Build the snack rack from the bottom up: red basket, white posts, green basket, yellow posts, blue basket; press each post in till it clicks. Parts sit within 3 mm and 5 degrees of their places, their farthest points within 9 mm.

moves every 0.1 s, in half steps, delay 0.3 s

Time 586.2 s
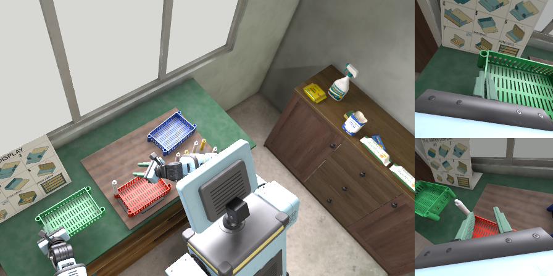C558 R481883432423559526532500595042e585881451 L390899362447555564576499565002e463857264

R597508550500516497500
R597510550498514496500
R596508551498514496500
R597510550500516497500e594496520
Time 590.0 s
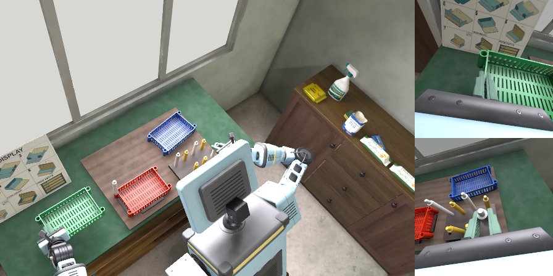C558 R571888478447564555572500569018e676868456 L390899362447555564576499565002e463857264

R443442453500488500500e405508539
R425474437500484500500e390516535
R417494431500482500500e388518525
R416504429500482500500e391516516
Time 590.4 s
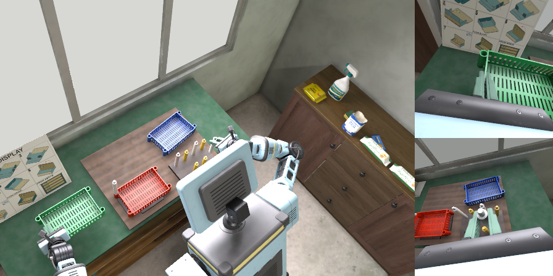C558 R564870472444564552568500573018e665867462 L390899362447555564576499565002e463857264

R416510429502482501500e396514507
R417514428500482500500
R417518428499482502500
R418522429499482502500
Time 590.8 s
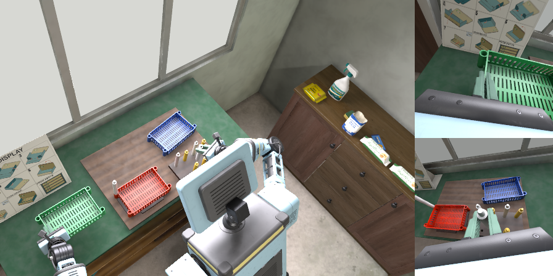C558 R544870455437564543556499583018e635871468 L390899362447555564576499565002e463858264

R417522431500482500500
R418522429500482500500
R418524429500482500500
R418524429500482500500
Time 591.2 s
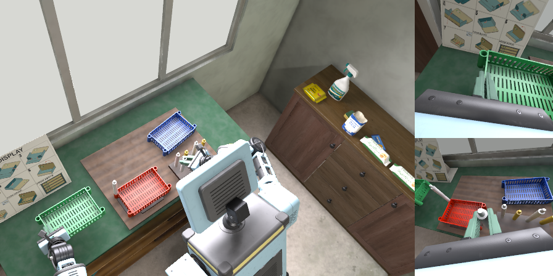C558 R525874439432565534544500590018e614875466 L390899362447555564576499565002e463857264

R420522431499482502500e430506468
R420522431499482502500e434504466
R418524429500480500500e436506461
R418522429500480500500e437506456
